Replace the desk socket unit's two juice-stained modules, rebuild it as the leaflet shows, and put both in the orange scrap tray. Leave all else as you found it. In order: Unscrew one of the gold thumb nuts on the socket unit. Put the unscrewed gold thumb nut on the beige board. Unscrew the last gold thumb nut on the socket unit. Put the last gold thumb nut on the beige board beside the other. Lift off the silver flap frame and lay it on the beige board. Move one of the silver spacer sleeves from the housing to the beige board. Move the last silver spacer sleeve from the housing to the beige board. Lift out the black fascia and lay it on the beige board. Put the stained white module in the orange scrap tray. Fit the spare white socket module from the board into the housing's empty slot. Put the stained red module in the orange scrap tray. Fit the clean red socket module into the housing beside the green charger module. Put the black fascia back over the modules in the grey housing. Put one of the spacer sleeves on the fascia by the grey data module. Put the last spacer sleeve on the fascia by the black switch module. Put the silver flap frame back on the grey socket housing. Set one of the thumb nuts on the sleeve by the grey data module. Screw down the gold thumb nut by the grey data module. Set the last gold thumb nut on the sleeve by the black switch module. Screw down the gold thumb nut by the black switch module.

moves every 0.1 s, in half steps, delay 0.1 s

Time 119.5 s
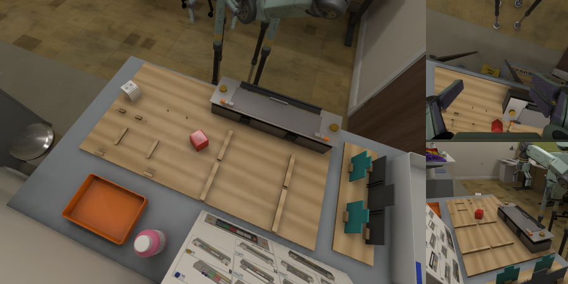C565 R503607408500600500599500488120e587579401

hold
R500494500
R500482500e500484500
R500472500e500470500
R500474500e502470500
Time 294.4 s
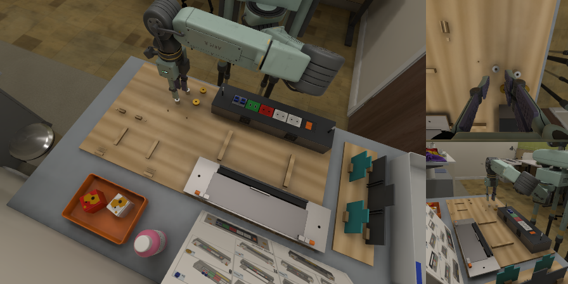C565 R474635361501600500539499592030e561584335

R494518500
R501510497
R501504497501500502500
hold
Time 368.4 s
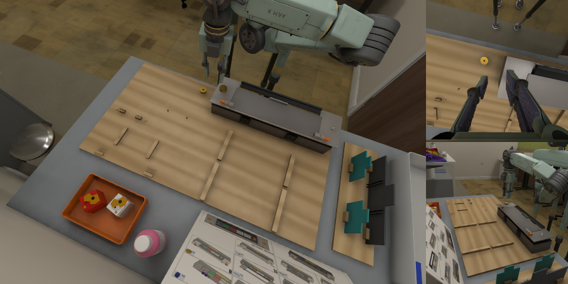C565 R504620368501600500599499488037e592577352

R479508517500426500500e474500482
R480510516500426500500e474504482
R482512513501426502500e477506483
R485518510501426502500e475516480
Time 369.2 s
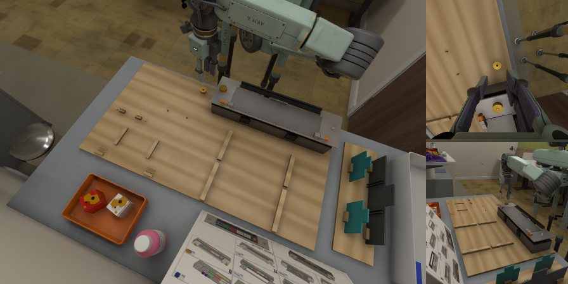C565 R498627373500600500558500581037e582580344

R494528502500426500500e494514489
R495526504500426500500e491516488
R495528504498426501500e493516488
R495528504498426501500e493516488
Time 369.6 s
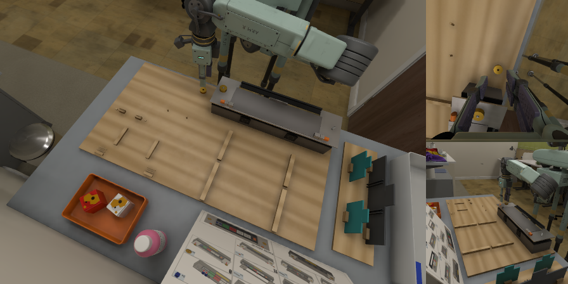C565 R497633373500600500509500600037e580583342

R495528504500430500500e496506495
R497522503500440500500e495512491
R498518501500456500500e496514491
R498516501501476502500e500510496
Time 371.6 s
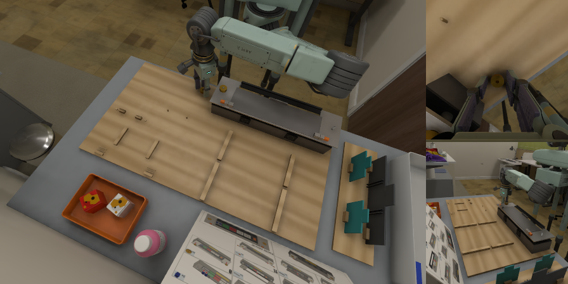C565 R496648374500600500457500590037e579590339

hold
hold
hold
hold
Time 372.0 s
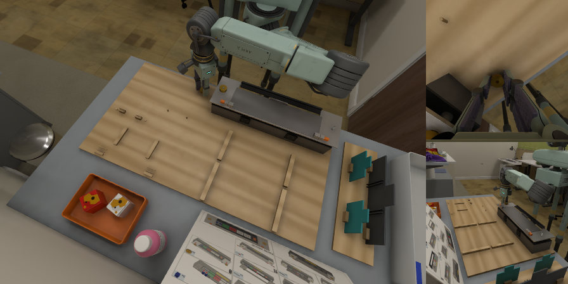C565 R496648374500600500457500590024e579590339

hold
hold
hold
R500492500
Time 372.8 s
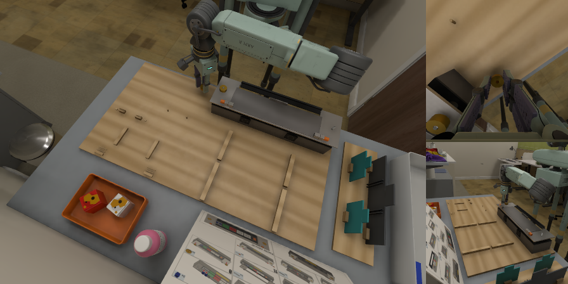C565 R496641374499600500452500588023e580588340

R518406491499464498500
R532416483499462498500
R553436476500462500500
R573466466502462499500e578518541
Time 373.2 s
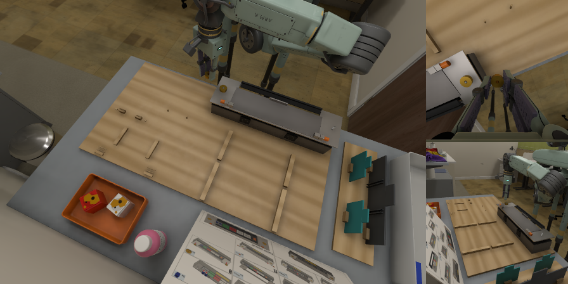C565 R502624372500600499431500573023e586579347

R591484457502460499500
R596494453499460498500
R599496452499460498500
R599496452499460498500e581522583
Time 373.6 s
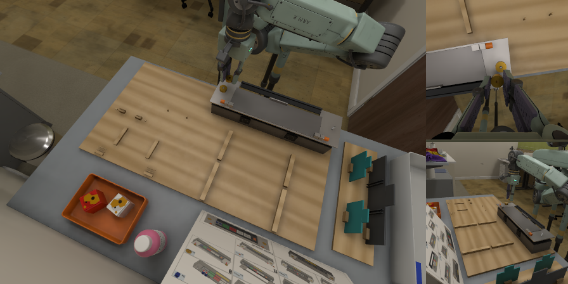C565 R520620363499600500413499550023e605585358

R597496452499460498500e575508596
R598496454499460498500e565494608
R598496454499460498500e551492607
R599496452499460498500e540498594
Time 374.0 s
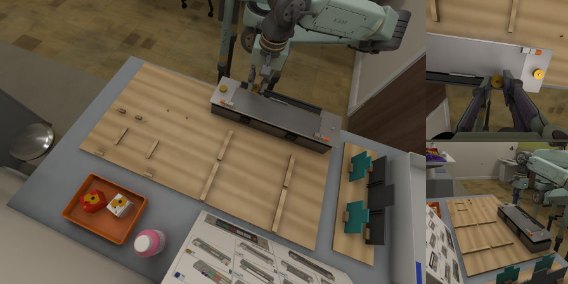C565 R540619353499600500403499524023e621588377

R599496452499460498500e527486593
R599496452499460498500e518484581
R601496451499460498500
R599496452499462498500
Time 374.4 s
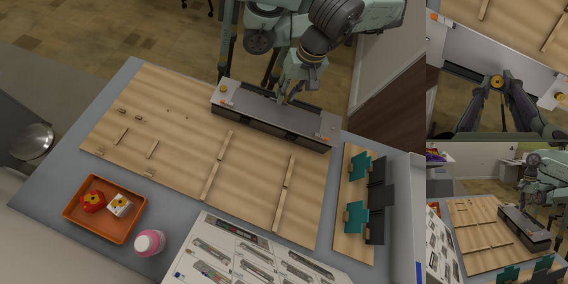C565 R561618343499600500400499494023e627587396

R597498452499462498500
R597498452499460498500
R597500452499460498500
R594508454499462498500
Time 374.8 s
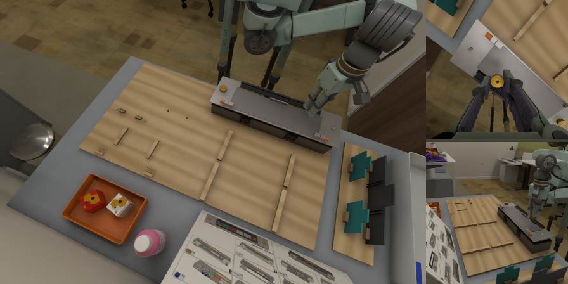C565 R584617332499600500407499464023e629588404

R587518458499464498500
R563524470499472498500
R540526481499480498500
R517524489499490498500
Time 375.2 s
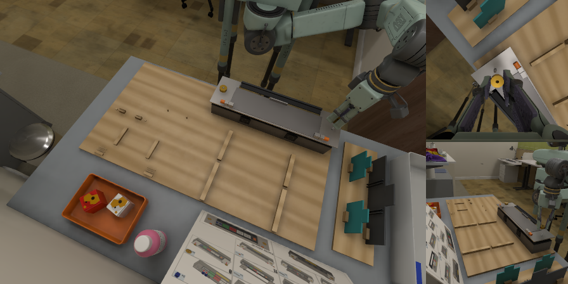C565 R598621326499600500417499445023e630589405

R505520496
hold
R500504500
hold
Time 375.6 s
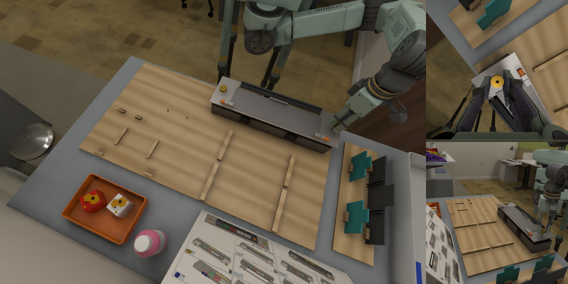C565 R598624325500600500417500444023e630591405

hold
hold
R500504500
R500508500
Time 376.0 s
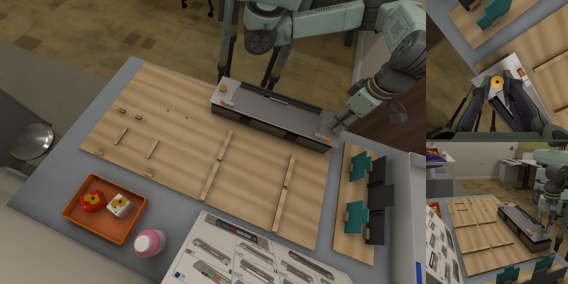C565 R598624325500600500417500444023e630591405

R500510500
R500510500
R500510500
R500510500
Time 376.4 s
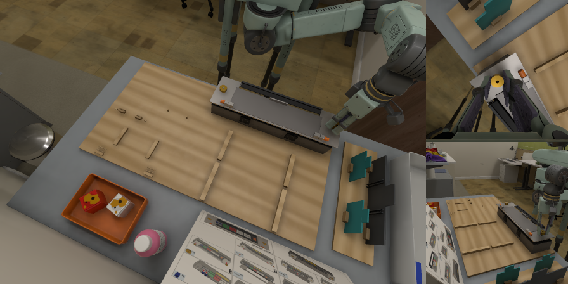C565 R598626325500600500417500444023e631592405

R500510500
hold
hold
R499502498500544500500e498490505
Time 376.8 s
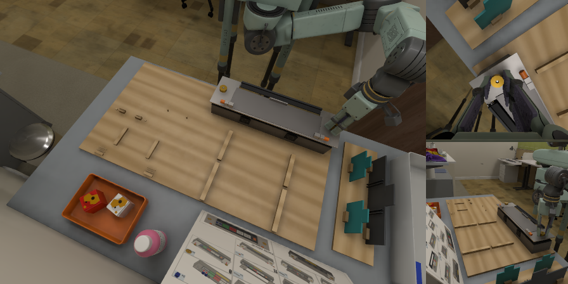C565 R598628325500600500417500444023e631592405

R499502498500588500500e500496504
R500502500500608500500e499496503
R500502500500610500500e502506499
R500502500500612500500e501500502
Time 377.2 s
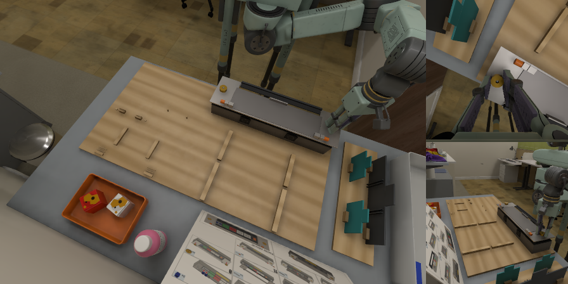C565 R598628325500600500400500500023e631591406

R500502500500614500500e502504499
R500502500500612500500e499496503
R498502501500610500500e502506499
R498502501500610500500e500500500
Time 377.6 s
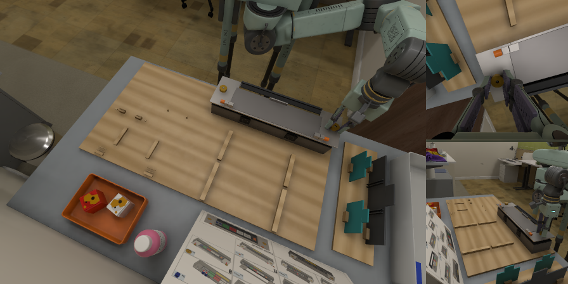C565 R598628325500600500431500572023e631591406

R498502501500610500500e497492503
R500502500500612500500e498496501
R500502500500610500500e500500500
R500502500500610500500e501504497
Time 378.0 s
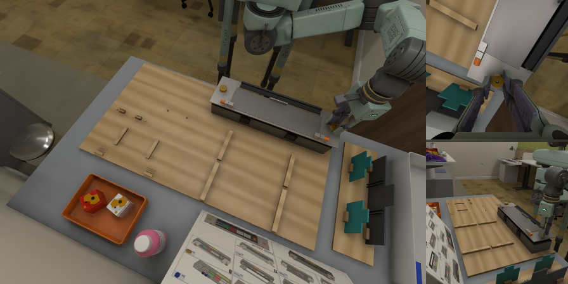C565 R598628325500600500504500600023e631591406

R500502500502610499500e500500500
R501502502502612499500e501504497
R501502502500608500500e500500500
R501502502500610500500e500500500
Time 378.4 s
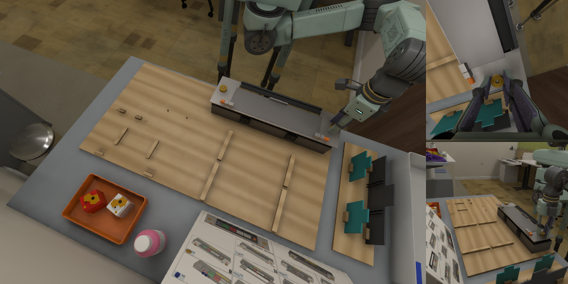C565 R598628325500600500574500567023e631591406

R501502502500610500500
R501502502502612499500e503510497
R501502502502602499508e501504497
R501502502500566500500
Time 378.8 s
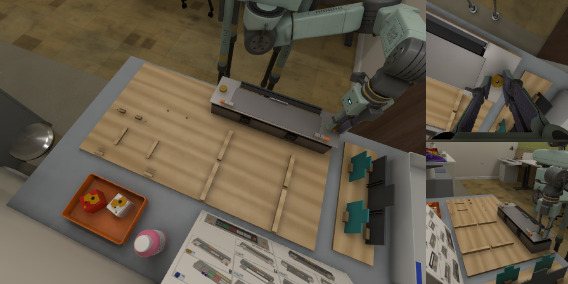C565 R598628325500600500600500494023e631593405

R502502499500526500500
hold
R500500500
hold
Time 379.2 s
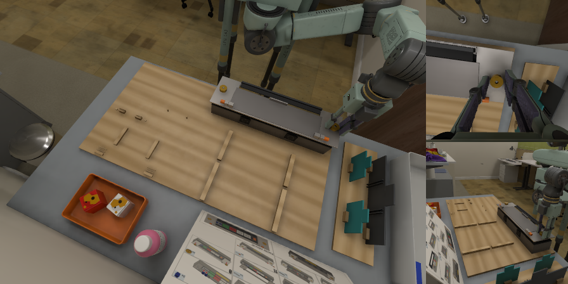C565 R598628325500600500597500474031e631594405

hold
hold
R500500500500454500500
R500500500500408500500e489462515
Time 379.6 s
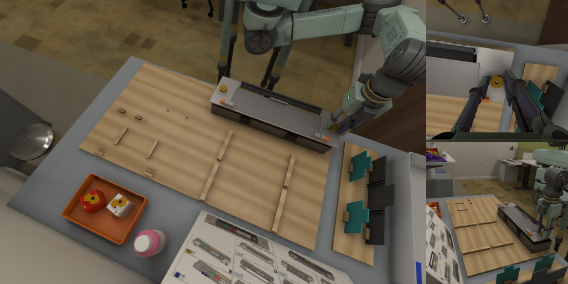C565 R598628325500600500597500477031e631594405

R500500500500386500500
R500498500500384500500e490470512
R500498500500382500500e494484507
R500500500500386500500e500502500
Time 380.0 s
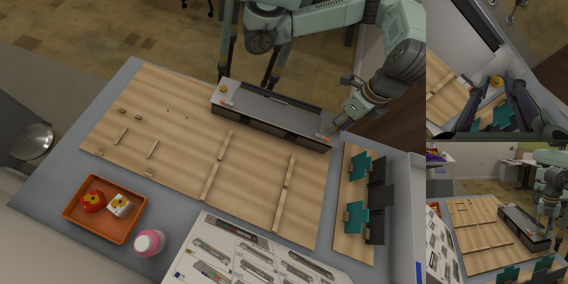C565 R598628325500600501583500556031e629587407

R500500500500388500500e502504499
R500500500500384500500e504508499
R500500500500384500500e499496503
R500502500500386500500e499498503
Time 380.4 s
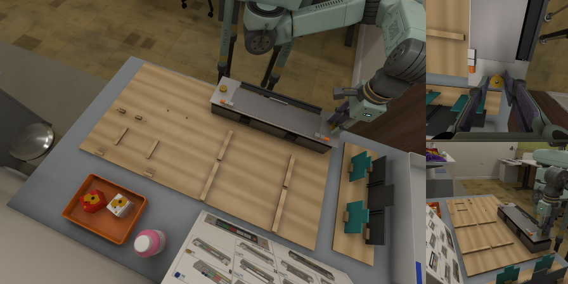C565 R598628325500600501516499599031e629587407

R500500500500384500500e501504497
R500500500500384500500e501500502
R500500500500384500500e499496503
R500500500500386500500e497494503
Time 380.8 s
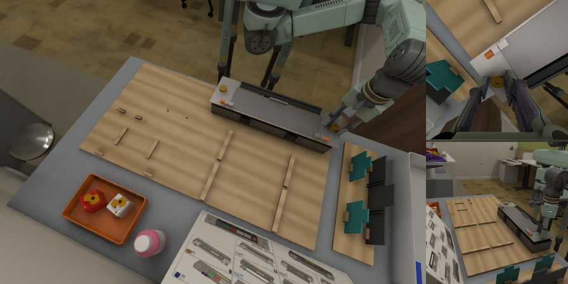C565 R598628325499600500438499578031e629586408

R500500500500384500500e502506499
R500500500500384500500e502504499
R500500500500386500500e502504499
R500500500499384498500e499494503
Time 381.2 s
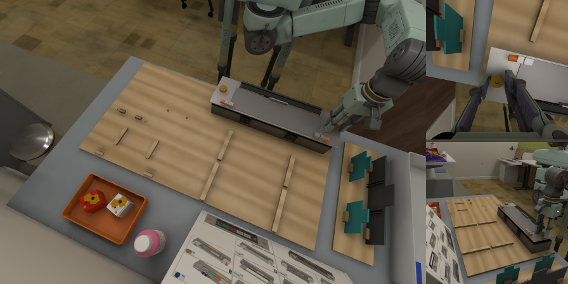C565 R598628325499600500400499507031e629587408

R500500500500386500500e500500500
R500500500500386500500e502504499
R500500500500384500500e500500500
R500500500500384500500e501502497
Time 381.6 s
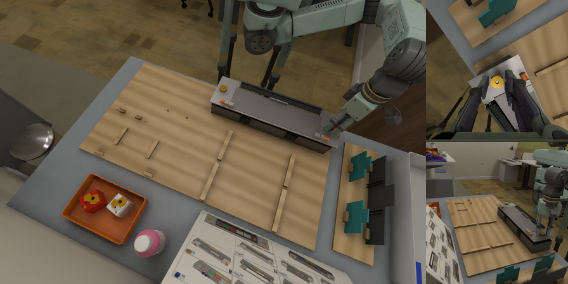C565 R598628325500600500428500430031e629587408

R500500500500384500500e496492501
R500500500500386500500e499500498
R500500500500386500500e498498501
R500500500500386500500e500500500
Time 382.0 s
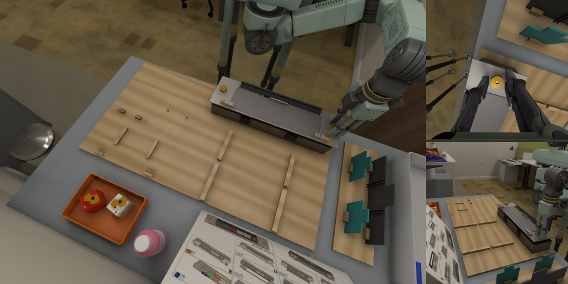C565 R598628325500600500503500400031e629586408

R500500500500384500500e500498500
R499500498500392500500e502502499
R500500500500430500500
R500500500500472500500
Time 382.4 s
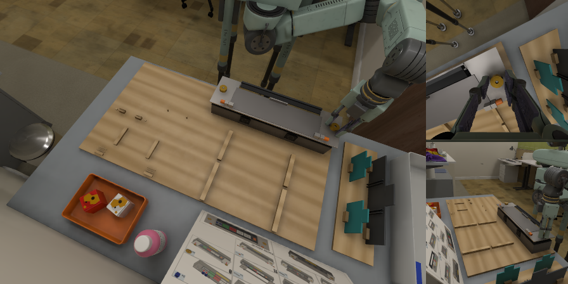C565 R598628325501600500572500431031e629586408

hold
R500500500500500500489
hold
hold
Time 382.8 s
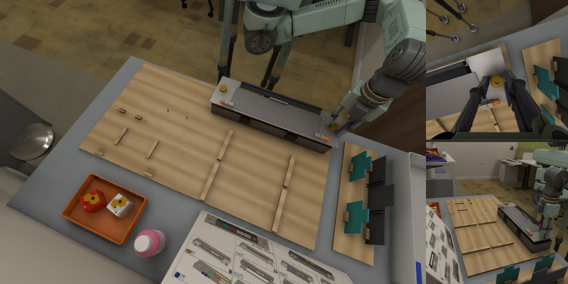C565 R598628325501600500576500435028e629585408

hold
hold
hold
R500500500500508500500
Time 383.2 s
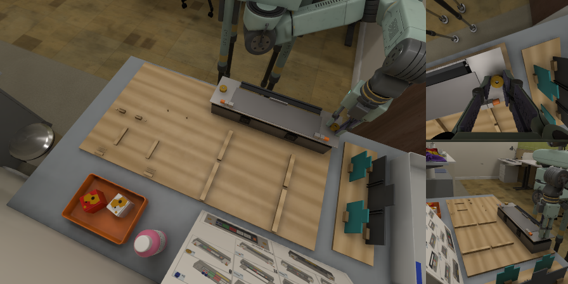C565 R598628325501600500576500435023e629585408

R500500500500546500500e510526492
R500500500500588500500
R500500500500608500500e508522493
R500500500500616500500e505514496
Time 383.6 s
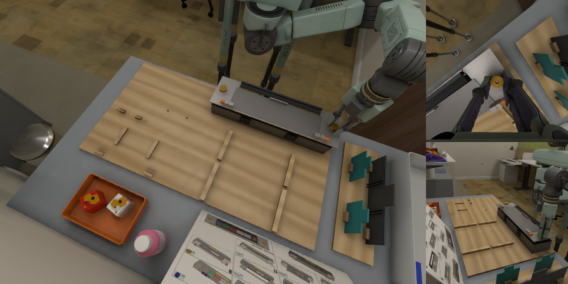C565 R598628325501600500532500405023e631590406

R500500500500614500500e500500500
R500500500500614500500e501506497
R500500500500614500500e499500498
R500500500500614500500e501506497
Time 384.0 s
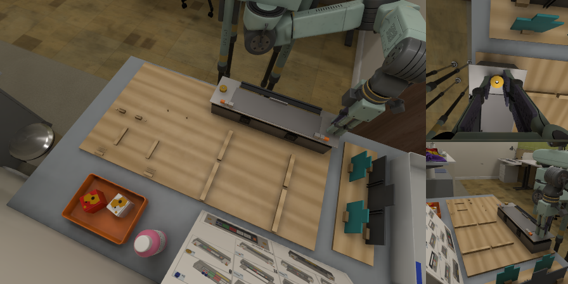C565 R598628325500600499461500408023e631591406

R500500500500616500500e500500500
R500500500500616500500e500500500
R500500500500616500500e499494503
R500500500500616500500e500500500
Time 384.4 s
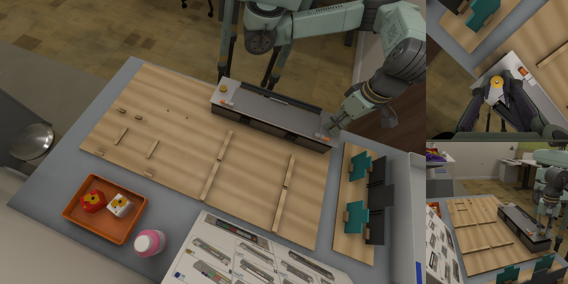C565 R598628325500600500406500466023e631592406

R500500500500616500500e500500500
R500500500500618500500e498494501
R500500500500616500500e499498498
R500500500500614500500e499500498
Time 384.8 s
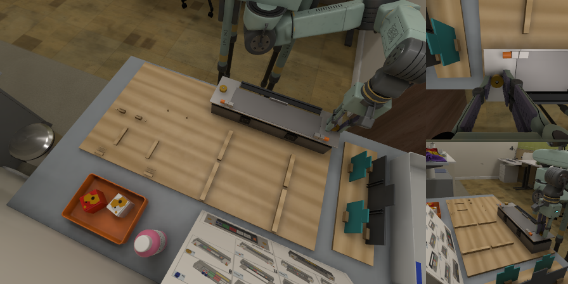C565 R598628325499600500412500548023e631591406

R500500500500614500500e501504497
R500500500500614500500e499500498
R500500500500614500500e500504496
R500500500500614500500e499496503
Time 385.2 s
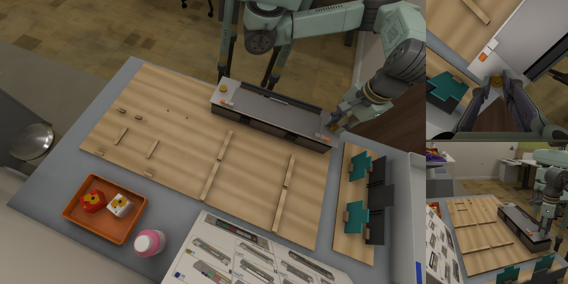C565 R598628325499600500476500597023e631591406

R500500500500616500500e501500502
R500500500500614500500e499496503
R500500500500616500500e501506497
R500500500500616500500e500500500
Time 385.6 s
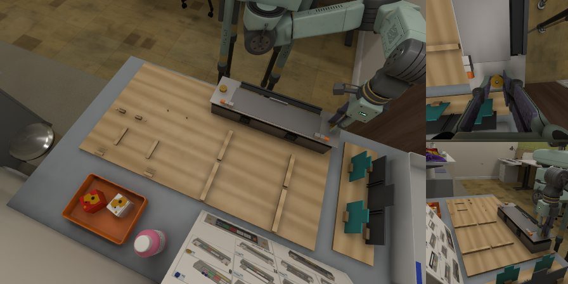C565 R598628325500600501555500583023e631591406

R500500500500616500500e503508497
R500500500500616500500e501498502
R500500500500614500500e502506499
R500500500500610500510
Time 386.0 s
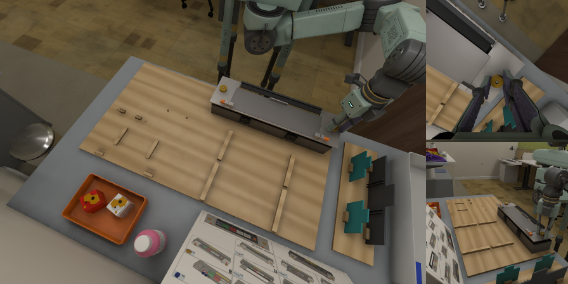C565 R598628325500600501599500514023e631592405

R500500500500568500508
R500500500500526500500
hold
hold
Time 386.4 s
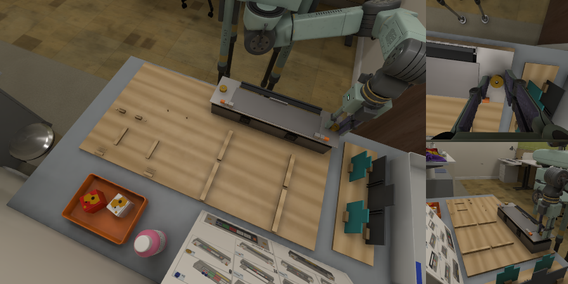C565 R598628325500600500596500473032e632595404

hold
R500500500500454500500
R500500500500408500500e490462519
R500500500500388500500
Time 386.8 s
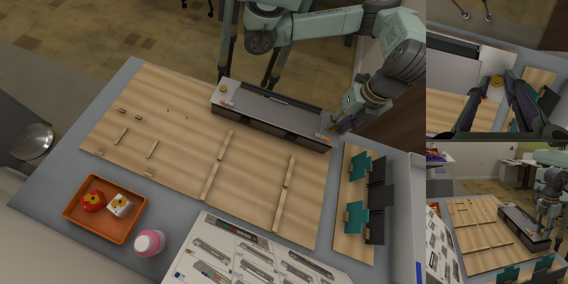C565 R598628325500600501600500495031e632594404

R500500500498386501500
R500500500498386501500e493480511
R500500500500384500500e498492505
R500500500500386500500e502502499
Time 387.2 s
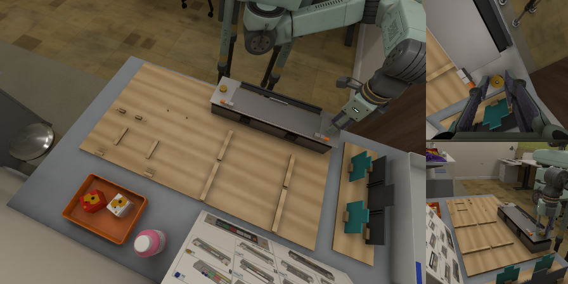C565 R598628325500600500564500577031e629586408

R500500500500384500500e499496503
R500500500500384500500e499496503
R500500500500386500500e502504499
R500500500500384500500e503504501
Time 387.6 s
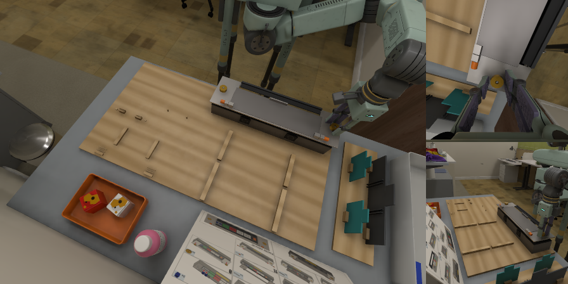C565 R598628325500600500496500600031e629586408

R500500500500386500500e503506501
R500500500500386500500e498494505
R500500500500386500500e501502502
R500500500500386500500e501500502
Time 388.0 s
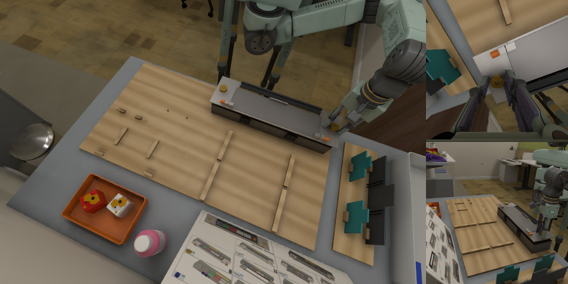C565 R598628325500600500423500564031e629586408

R500500500500386500500e502504499
R500500500500386500500e502504499
R500500500500384500500e501500502
R500500500500386500500e500500500
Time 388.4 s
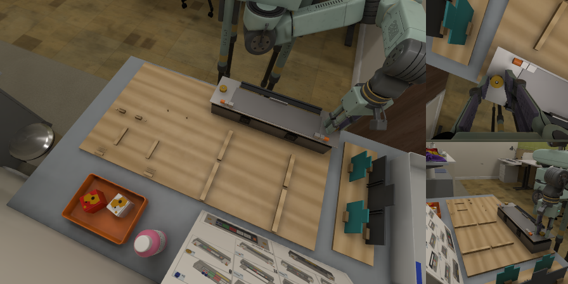C565 R598628325500600500401500486031e629587408

R500500500500386500500e499496503
R500500500500384500500e502504499
R500500500500386500500e500502500
R500500500500388500500e501504497
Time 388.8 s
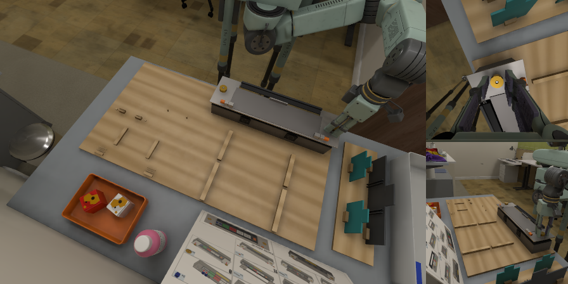C565 R598628325500600500443500418031e629586408

R500500500500384500500e498494501
R500500500500386500500e499498498
R500500500500386500500e498496501
R500500500500386500500e498496501
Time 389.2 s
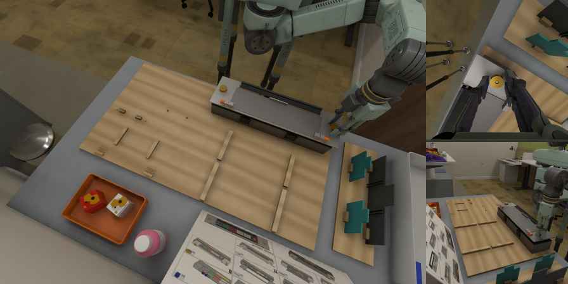C565 R598628325500600500523500403031e629586408

R500500500500394500500e500500500
R500500500500432500500
R500500500500474500500
hold
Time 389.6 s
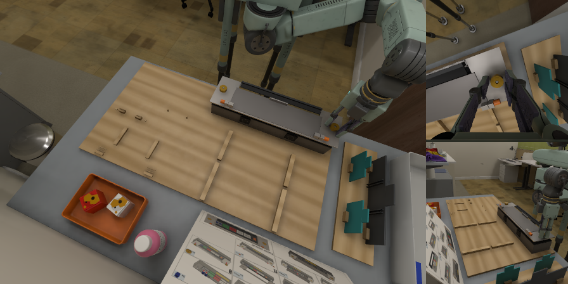C565 R598628325501600500575500434031e629586408

R500500500500500500489
hold
hold
hold
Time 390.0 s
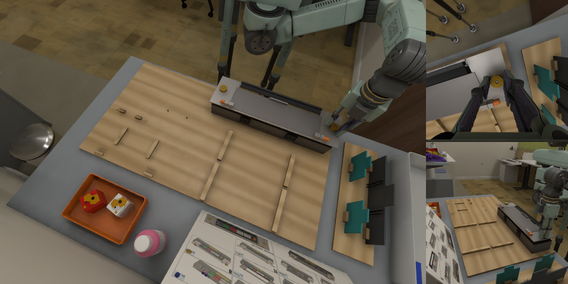C565 R598628325500600500575500434024e629585408

R502500499500508500500
R502500499500546500500
R502500499500588500500e516544485
R500500500500612500500e511532489
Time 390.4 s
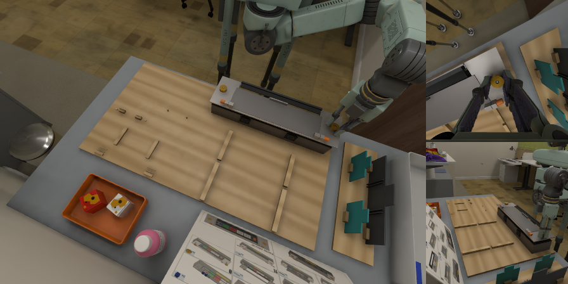C565 R598628325500600500560500420023e629587408

R499500498500618500500e505514496
R499500498500616500500e500500500
R499500498500614500500e502506499
R499500498500614500500e501500502
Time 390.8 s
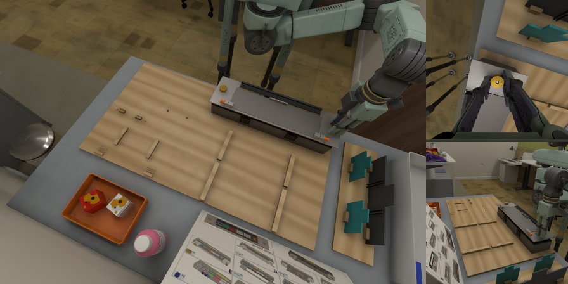C565 R598628325500600500480500402023e631591406

R499500498500614500500e502504499
R499500498500616500500e499494503
R499500498500618500500e502504499
R499500498500616500500e500496504
